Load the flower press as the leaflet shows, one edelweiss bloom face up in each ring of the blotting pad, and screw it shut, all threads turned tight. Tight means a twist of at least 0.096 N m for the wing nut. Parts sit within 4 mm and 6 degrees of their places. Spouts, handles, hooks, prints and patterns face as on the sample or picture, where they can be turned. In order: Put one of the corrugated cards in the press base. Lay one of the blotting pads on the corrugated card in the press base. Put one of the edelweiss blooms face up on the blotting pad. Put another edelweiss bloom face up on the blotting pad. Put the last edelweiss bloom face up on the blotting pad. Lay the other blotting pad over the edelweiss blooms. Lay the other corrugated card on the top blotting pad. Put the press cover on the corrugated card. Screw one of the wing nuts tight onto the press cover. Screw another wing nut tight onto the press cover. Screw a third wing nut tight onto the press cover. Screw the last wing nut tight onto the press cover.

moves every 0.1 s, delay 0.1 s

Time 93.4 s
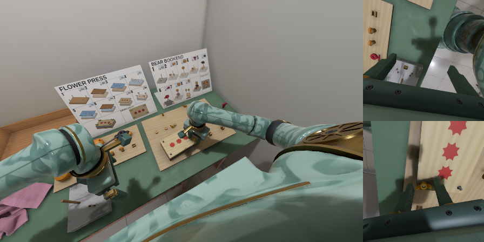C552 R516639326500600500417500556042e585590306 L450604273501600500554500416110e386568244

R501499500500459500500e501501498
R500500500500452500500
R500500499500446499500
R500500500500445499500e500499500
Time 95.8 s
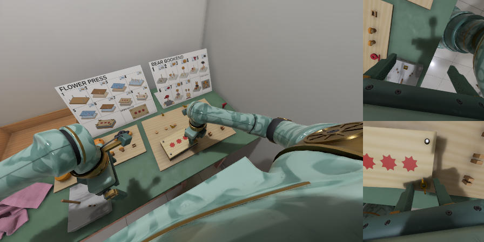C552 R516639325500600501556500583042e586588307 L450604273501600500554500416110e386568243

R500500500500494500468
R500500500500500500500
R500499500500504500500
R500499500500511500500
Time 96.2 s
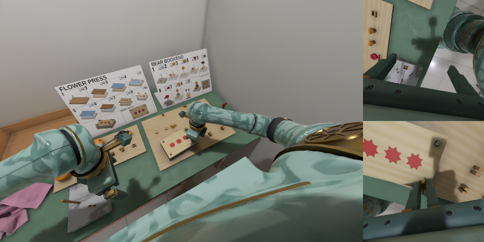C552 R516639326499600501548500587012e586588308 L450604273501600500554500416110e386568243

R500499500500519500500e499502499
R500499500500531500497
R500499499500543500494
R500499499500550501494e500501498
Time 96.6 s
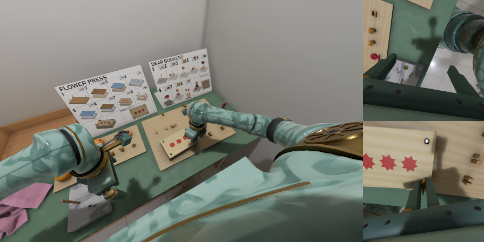C552 R516639326500600500577500564012e586588307 L450604273501600500554500416110e386568243

R500499500500554501494
R500499500500555500500
R500499500501555501500e500502499
R500500500501554501500
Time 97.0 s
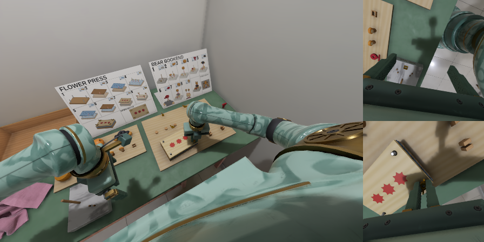C552 R516639326500600500599500488012e586589307 L450604273501600500554500416110e386568244

R500500500501555501500
R500500500501555501500e500501498
R500500500501555501500
R500500500501555501500
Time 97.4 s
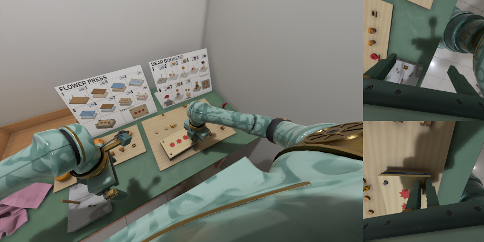C552 R516639326500600500558500418012e586589307 L450604273501600500554500416110e386568244

R500500500501555501500e500502498
R500500500501555500500
R500500499501555500500
R500500499501555501500e500502498
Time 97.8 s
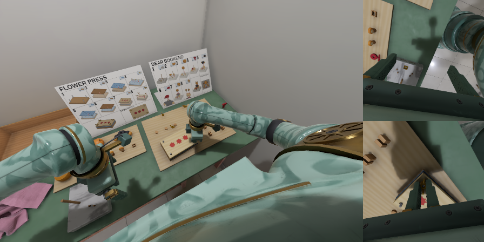C552 R516639326500600500479500402012e586589307 L450604273501600500554500416110e386568244

R500500500501555500500
R500500500501555500500
R500500500501555500500e499502497
R500500500501555500500
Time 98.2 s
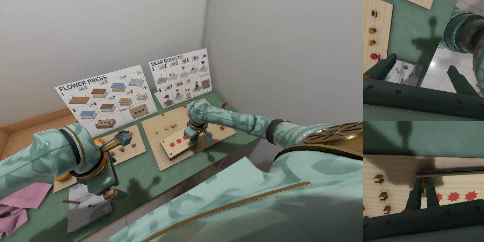C552 R516639326500600500413500451012e586590306 L450604273501600500554500416110e386568243

R500500500501555501500
R500500499501555501500e500502499
R500500499500553500500
R500500499500544501500
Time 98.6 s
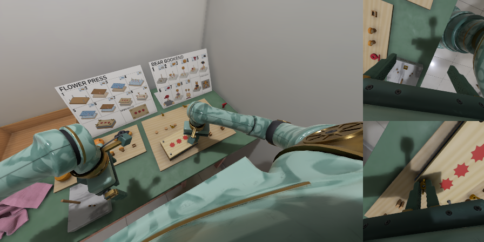C552 R516639326500600500405500531012e586590306 L450604273501600500554500416110e386568244

R500500500501533501500
R500500500500518500500
R500500500500506500500
hold
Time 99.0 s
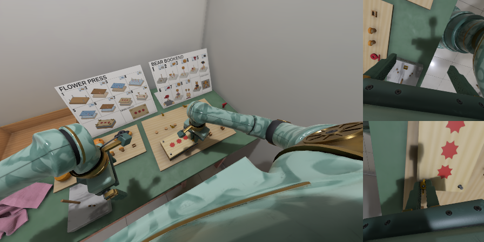C552 R516639326500600500425500566012e586590306 L450604273501600500554500416110e386568244

hold
R500500500501498500530
R500500500500496500500e499503497
R500499499500490500500
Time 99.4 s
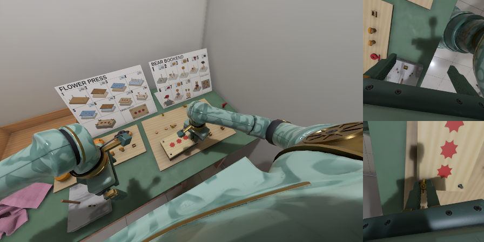C552 R516639326500600501424500565041e585590306 L450604273501600500554500416110e386568244

R500499499500481500500
R500500500500465500500
R500500500500452500500
R500500500500446500500e500500499
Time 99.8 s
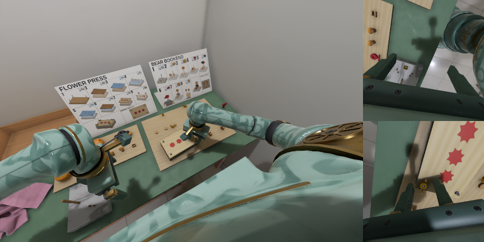C552 R516639326500600500405500530042e586590306 L450604273501600500554500416110e386568244

R500499500500445499500
R500500499500445499500
R500500499500444499500e500500500
R500499500500445499500
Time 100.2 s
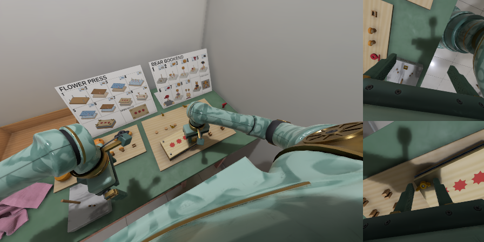C552 R516639326500600501414500449042e586590306 L450604273501600500554500416110e386568243

R500499500499446500500
R501500500499446500500e501500500
R501500500500445499500
R500499499500445499500
